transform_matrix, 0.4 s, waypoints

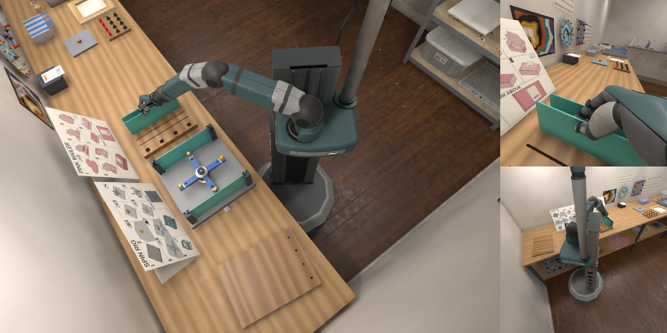R -162 -748 918, 31 -43 -85, -81 -59 0, 0, tips 15 40 124, 24 53 126, 5 53 125. Base. Camera 684 -126 2100, -42 -7 -90, -1 100 -8
matrix: 0.498 -0.810 0.310 -0.162 -0.688 -0.587 -0.427 -0.748 0.528 0.000 -0.849 0.918; gripper: 0.000; thumb: 0.015 0.040 0.124; index: 0.024 0.053 0.126; middle: 0.005 0.053 0.125
base: 0.000 0.000 0.000

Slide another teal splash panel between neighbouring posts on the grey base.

matrix: 0.499 -0.810 0.310 -0.162 -0.687 -0.587 -0.429 -0.749 0.529 0.001 -0.849 0.995; thumb: 0.018 0.061 0.115; index: 0.020 0.041 0.121; middle: 0.005 0.044 0.120
